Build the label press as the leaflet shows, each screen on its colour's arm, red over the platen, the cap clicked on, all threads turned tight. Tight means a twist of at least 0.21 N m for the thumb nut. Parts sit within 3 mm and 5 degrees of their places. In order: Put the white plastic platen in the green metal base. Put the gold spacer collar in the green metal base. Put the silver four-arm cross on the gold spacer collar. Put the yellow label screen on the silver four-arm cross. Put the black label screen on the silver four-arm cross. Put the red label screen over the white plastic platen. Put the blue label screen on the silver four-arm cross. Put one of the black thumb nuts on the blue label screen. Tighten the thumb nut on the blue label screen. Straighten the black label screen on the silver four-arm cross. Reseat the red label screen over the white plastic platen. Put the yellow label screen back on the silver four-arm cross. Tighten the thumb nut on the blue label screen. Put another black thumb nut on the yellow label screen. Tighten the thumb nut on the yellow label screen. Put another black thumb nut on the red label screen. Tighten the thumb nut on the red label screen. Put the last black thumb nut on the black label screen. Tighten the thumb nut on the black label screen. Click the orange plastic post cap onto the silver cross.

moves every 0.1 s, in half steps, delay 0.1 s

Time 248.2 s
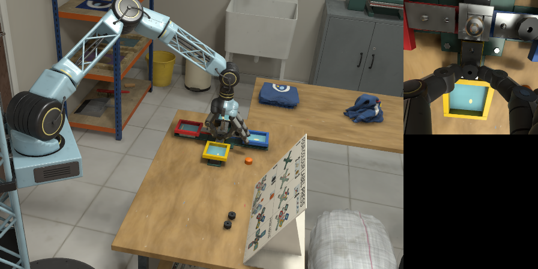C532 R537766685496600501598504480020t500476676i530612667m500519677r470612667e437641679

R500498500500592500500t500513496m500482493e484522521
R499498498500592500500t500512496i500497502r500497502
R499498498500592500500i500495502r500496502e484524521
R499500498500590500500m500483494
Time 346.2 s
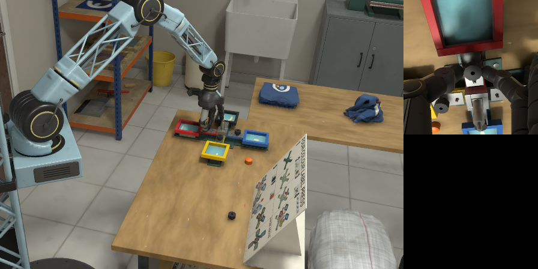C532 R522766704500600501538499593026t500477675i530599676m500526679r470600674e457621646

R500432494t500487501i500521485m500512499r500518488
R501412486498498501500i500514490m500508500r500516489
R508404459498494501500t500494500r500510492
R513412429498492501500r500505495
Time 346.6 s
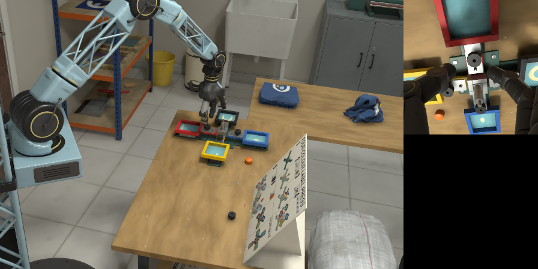C532 R523754703500600500537500593049t500464676i530614666m500537678r470619662e453615642

R517436399498490501500i500505496r500503498e481448437
R518464382498486501500i500505495
R520488375498486501500i500505495
R522500371498486501500i500505496
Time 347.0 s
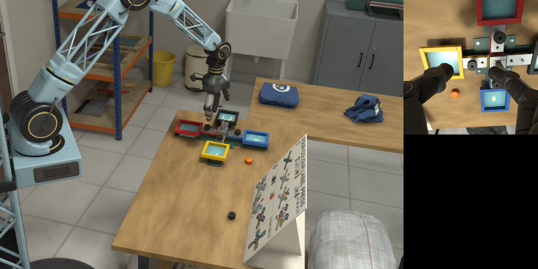C532 R526740684500600500530500595052t500462676i530620661m500537678r470625657e449604629

R522506371498484501500
R521510373497484500500
R522512371497484500500
R521514373498484501500
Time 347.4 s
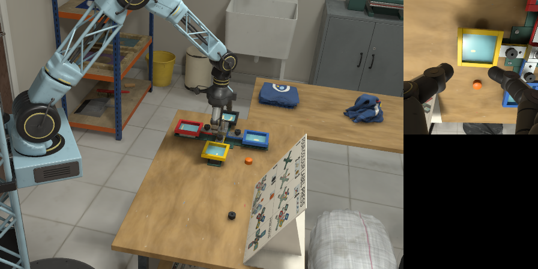C532 R530741657500600499519501598052t500461676i530624657m500537678r470624657e451599615

R521514373498482501500
R521516373497482500500
R520518375497484500500
R520520375497484500500
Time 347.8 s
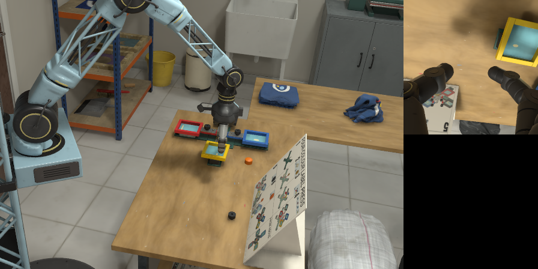C532 R535744630500600498506502600052t500461676i530625657m500537678r470624657e453598602

R522522374498484501500
R522524374497484500500
R520528375497486500500
R519532380499486498500
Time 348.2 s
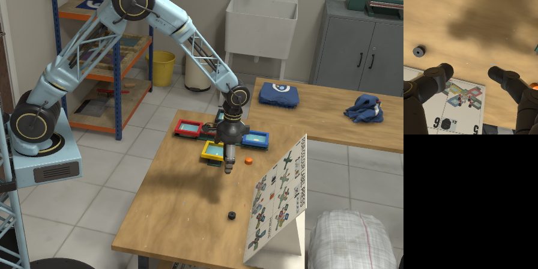C532 R539748604500600497494503600052t500461676i530625657m500537678r470624657e457599589

R517540386499488498500e526522450
R516546401499490498500e529528457
R513554426498492501500e534532466
R510554447
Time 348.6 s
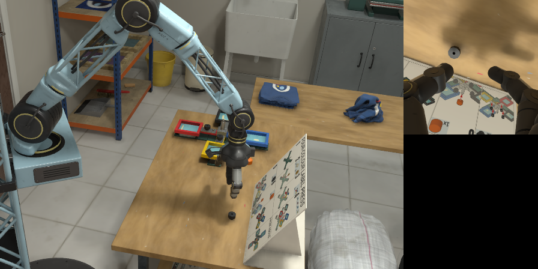C532 R543757580501600497485503599052t500461676i530625657m500537678r470624657e463604578

R503550469499498498500
R500538487
R500520497
R500508500
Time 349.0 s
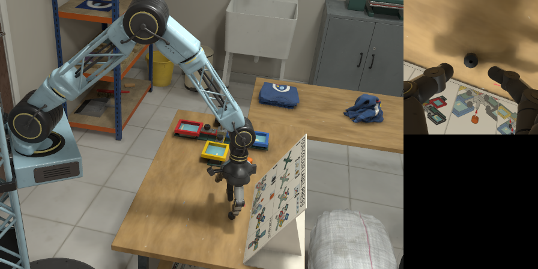C532 R544767573501600497482503598052t500461676i530625657m500537678r470624657e469610573

hold
hold
R500512500t500502500m500499500
R500526500t500505500m500495500
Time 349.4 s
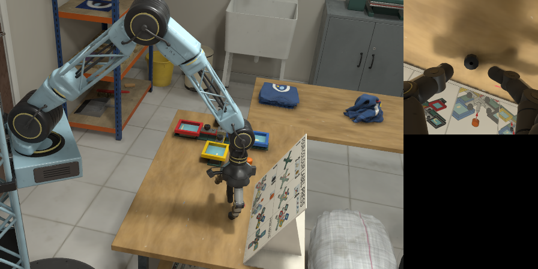C532 R544768573501600496482504598052t500461676i530625657m500537678r470624657e469610574

R501536502t500509500m500492500
R501534502t500511500m500489500
R498528501t500512500m500489500
R498520501t500503499i500499501m500495499
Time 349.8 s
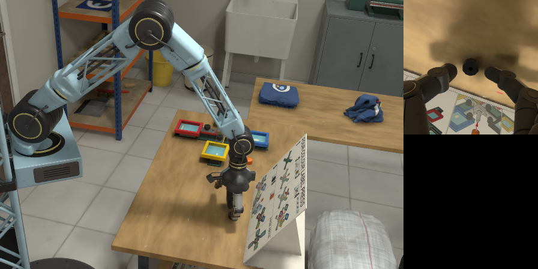C532 R545774573501600496483504598038t500469676i530625657m500530678r470624657e473614574

Rt500513496i500495504m500481494r500496503
R500502500t500502500i500499500m500499500r500500499
Ri500501499m500500501r500501499
R500500500t500511496i500499501m500483494r500498502
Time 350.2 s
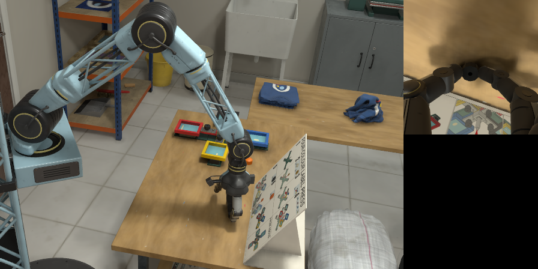C532 R544777573501600496483504598022t500476675i530622659m500521677r470622659e474615574

Rt500523490i500494505m500465483r500495504
Rt500525488i500493506m500463480r500492506
Rt500523490i500492506m500465483r500492506
Rt500521492i500492506m500468485r500492506
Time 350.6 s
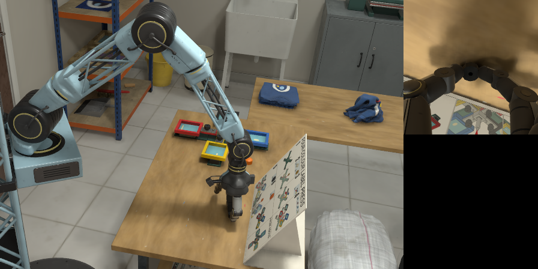C532 R545777573501600496483504598019t500478674i530619662m500520677r470618662e474615574

R500496500i500492505m500469486r500492505
R500480500t500519493i500492505r500492505
R500458503i500492505m500470487r500492505
R499432514500498500500t500518493i500492505m500471487r500492505
